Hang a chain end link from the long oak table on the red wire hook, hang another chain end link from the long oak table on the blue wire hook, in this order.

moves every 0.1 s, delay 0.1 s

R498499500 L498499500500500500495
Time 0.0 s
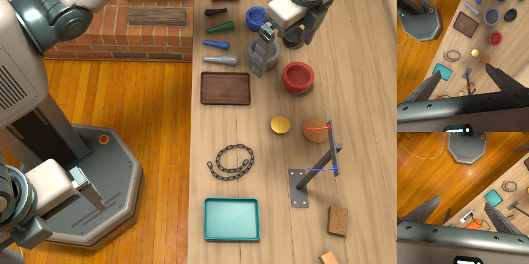C565 R444647275500600500579500562128e364595249 L541660370500600500579500562128e499605443

L495505499500501500500
L491515496500502500492
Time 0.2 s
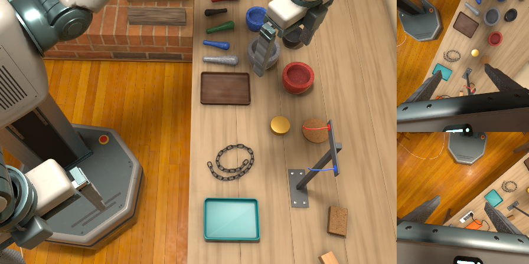C565 R444647275500600500579500562128e364595249 L541660370500600500579500562123e499605443

L485531492500504500500
L480545489500506500491
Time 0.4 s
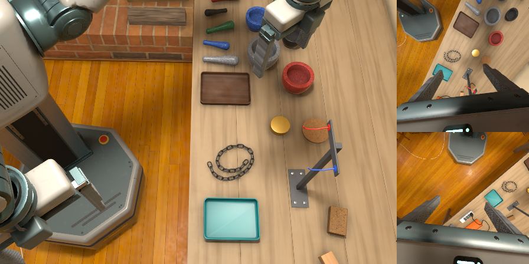C565 R444647275500600500579500562128e364595249 L540663369500600500579500561115e499605444

L476555486500508500500
L473561485500509500491
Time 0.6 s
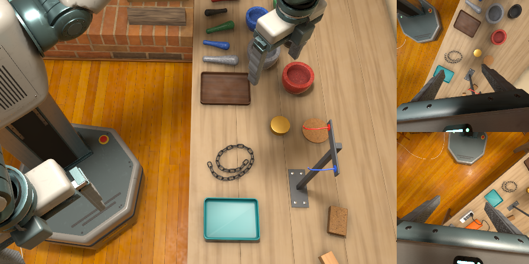C565 R444647275500600500579500562128e364595249 L537670367500600501581500558106e500607444

L471564484499509500500
L470565484499509500490
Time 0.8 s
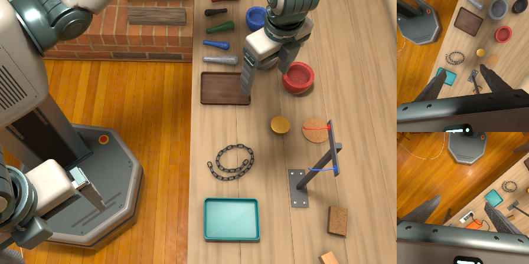C565 R444647275500600500579500562128e364595249 L533680365500600501584499554097e502610444

L471565484499509500500
L471564484499509500491
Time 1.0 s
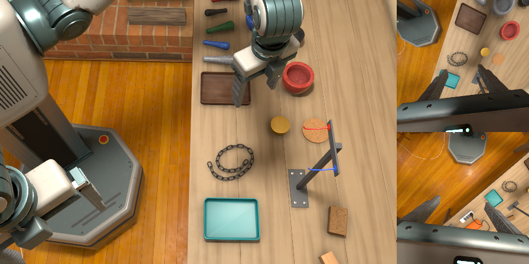C565 R444647275500600500579500562128e364595249 L529691362500600501587499550087e504614444

L471564484499509500500
L471564484499509500491
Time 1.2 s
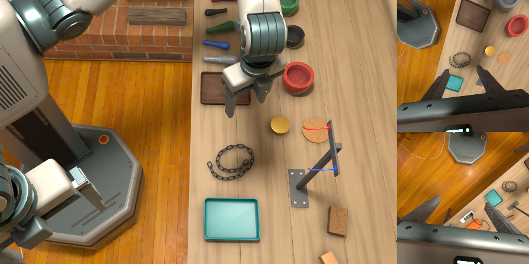C565 R444647275500600500579500562128e364595249 L524701359500600501589499546078e506616441

L471564484499510500500
L471565484499510500492
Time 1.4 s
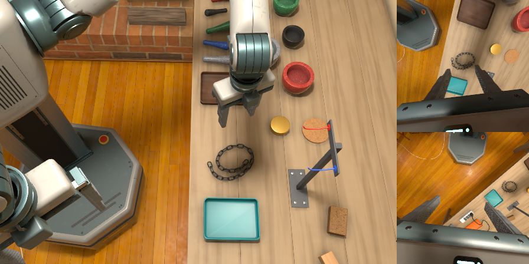C565 R444647275500600500579500562128e364595249 L520711357500600501591499541069e509617438

L472565484499509500500e519515462
L473566485499509501496e519517458
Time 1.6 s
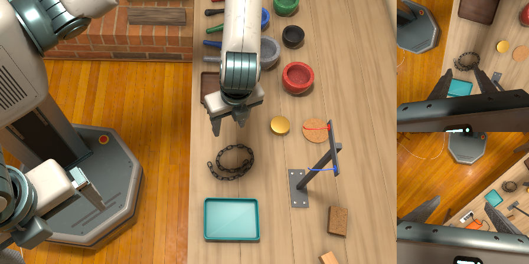C565 R444647275500600500579500562128e364595249 L516722354501600501593499536061e511618433

L476566487499508501500e519521457
L479565489499508500500
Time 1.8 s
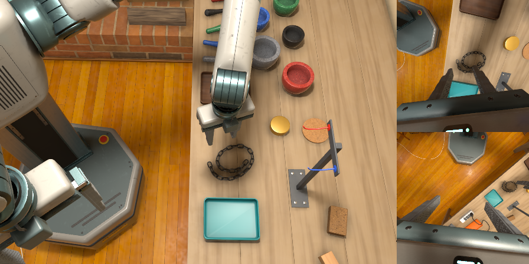C565 R444647275500600500579500562128e364595249 L512732352500600501595500532057e514621426

L485558492499506500500
L490547495499504500500
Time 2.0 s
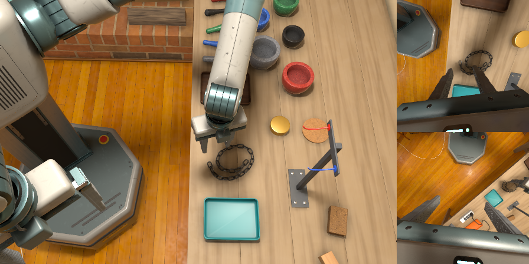C565 R444647275500600500579500562128e364595249 L509743350500600501596500528057e517624419

L495532498
R498499501
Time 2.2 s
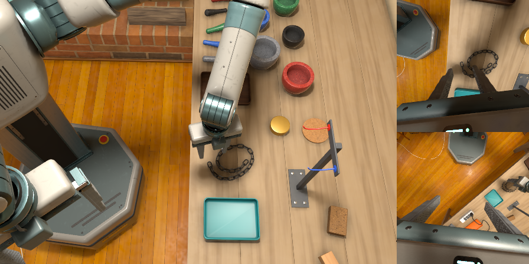C565 R444647275500600500579500562128e364595249 L508750349500600501597500526057e519627414

hold
hold
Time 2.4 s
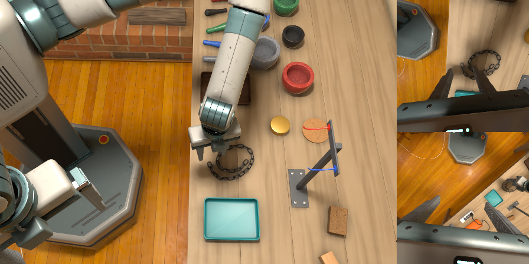C565 R444647275500600500579500562128e364595249 L507753349500600500597500526057e520629412

hold
hold
hold
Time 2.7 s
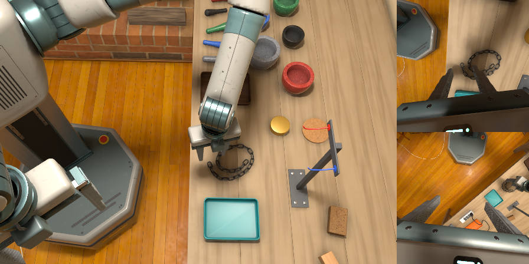C565 R444647275500600500579500562128e364595249 L507753349500600500597500526057e520629412

L498499500
L498498500
hold
L498498500
hold
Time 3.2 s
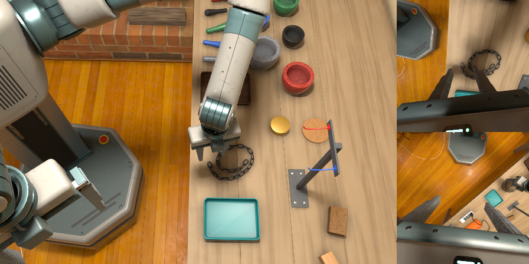C565 R444647275500600500579500562128e364595249 L507753349500600500597500526057e520629412

hold
L498500501500500500464
L497507504500498500500
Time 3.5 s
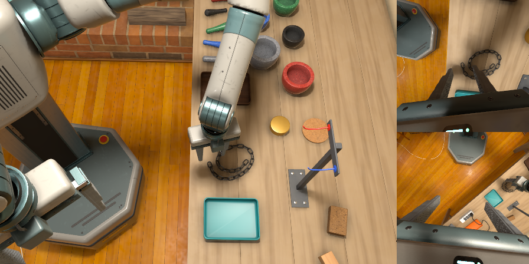C565 R444647275500600500579500562128e364595249 L507753349500600500597500526057e520629412

L495516507500496499500
L493527510500493499500
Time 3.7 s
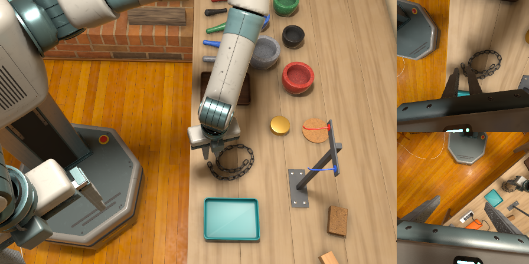C565 R444647275500600500579500562128e364595249 L507754350500600500596500526021e520629412

L492534512500492499500
L493535510500493500500e506519485
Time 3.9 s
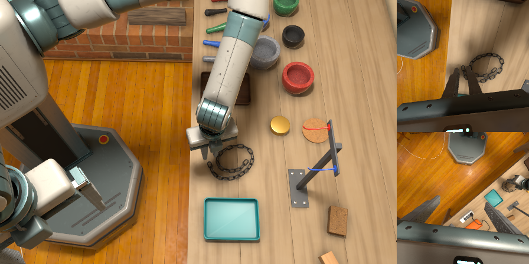C565 R444647275500600500579500562128e364595249 L506759351500600500595500530021e521631411

L494530507e504512480
L497523503e503507479
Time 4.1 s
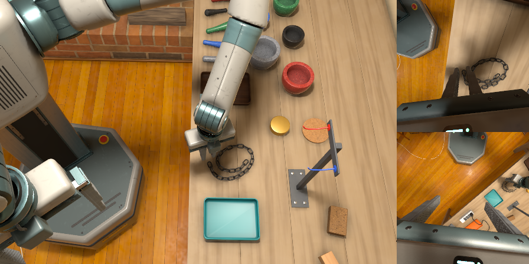C565 R444647275500600500579500562128e364595249 L505764353500600500594500534021e522635409

L498516501e502506484
L500510496e502505487
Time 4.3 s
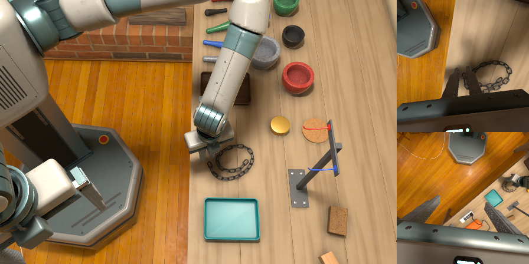C565 R444647275500600500579500562128e364595250 L505768353500600500594500535021e522636406

L502505493e501503487
L504502489e501501487
